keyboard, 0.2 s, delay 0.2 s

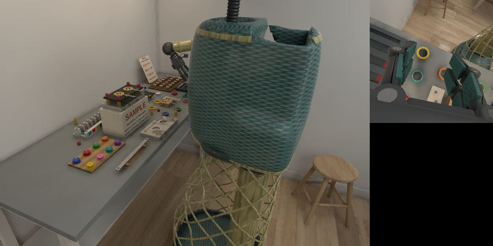R 32 561 1680, 59 79 -16, -26 0 -97, 62. Base. Camera 1575, 1 49 87, 100 -2 0

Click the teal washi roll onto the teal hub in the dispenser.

> a5 f22 w4 k1 q2 l6
